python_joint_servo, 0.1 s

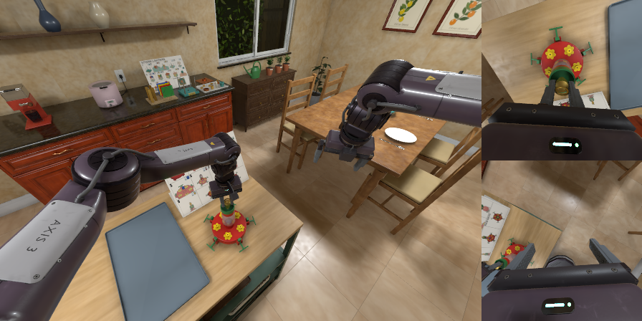R joints 134 52 -131 100 -74 8 155, 549 -342 413, 27 -12 -96, -39 -92 0, 110. L joints 88 1 -111 53 -71 11 159, 575 16 198, 0 0 -100, -24 97 0, 25. Torso joints 905. Base. Camera 142 -8 804, 75 -5 -66, -7 -100 0
right.servo_j([2.340, 0.912, -2.289, 1.744, -1.288, 0.147, 2.711])
right.gripper.move(0.110)
left.servo_j([1.536, 0.011, -1.944, 0.925, -1.238, 0.190, 2.770])
left.gripper.move(0.025)
torso.move(0.905)
base.move(0.000, 0.000, 0.000)

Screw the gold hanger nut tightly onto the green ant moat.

left.servo_j([1.533, -0.002, -1.952, 0.909, -1.241, 0.192, 2.760])
left.gripper.move(0.019)
